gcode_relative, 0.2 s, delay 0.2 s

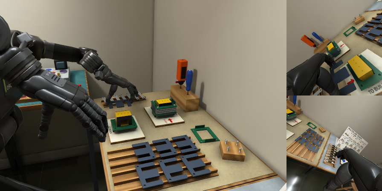R 356 -381 275, 0 -1 -100, 100 0 0, 96, tips 15 -12 123, 21 106 124, 4 106 125, -13 107 122, -28 104 102. L 465 109 95, 8 2 -100, -99 -14 -8, 91, tips 15 24 117, 21 -82 126, 3 -82 126, -13 -117 116, -28 -113 96. Base. Camera 455 -765 529, 10 90 -42, 99 -11 0

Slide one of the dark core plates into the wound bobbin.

T2 G91 G1 X1.0 Y-3.4 Z-16.9 A-0.4 B0.3 C0.7 S76.5
